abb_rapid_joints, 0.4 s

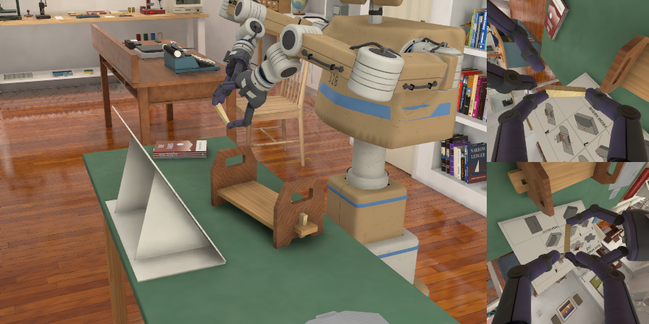R joints 113 32 -94 122 -47 -18 94, 453 -30 282, 55 60 -58, -15 76 63, 23, tips 0 -20 146, 0 20 147. L joints 97 29 -79 106 -55 -7 108, 473 17 245, 39 -64 -66, -35 56 -75, 54, tips 0 34 146, 0 -37 146. Torso joints 502. Base. Camera 934 1281 615, -35 -87 -35, -93 38 0
T_ROB_R: MoveAbsJ [113.3,32.4,-93.9,122.0,-47.4,-18.5,94.0], vmax, fine, tool0;
T_ROB_R: g_MoveTo 22.9;
T_ROB_R: Set_thumb [0.0,-19.9,146.4];
T_ROB_R: Set_index [0.0,19.6,146.8];
T_ROB_L: MoveAbsJ [96.5,29.4,-78.9,106.0,-55.5,-7.5,108.3], vmax, fine, tool0;
T_ROB_L: g_MoveTo 54.1;
T_ROB_L: Set_thumb [0.0,34.0,145.6];
T_ROB_L: Set_index [0.0,-36.7,146.2];
Set_torso [501.9];
Set_base [0.0,0.0,0.0];

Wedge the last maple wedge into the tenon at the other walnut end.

T_ROB_R: MoveAbsJ [111.0,30.4,-94.6,119.3,-45.9,-20.0,91.6], vmax, fine, tool0;
T_ROB_R: g_MoveTo 23.2;
T_ROB_R: Set_index [0.0,20.3,146.9];
T_ROB_L: g_MoveTo 39.7;
T_ROB_L: Set_thumb [0.0,18.0,141.7];
T_ROB_L: Set_index [0.0,-12.2,140.2];
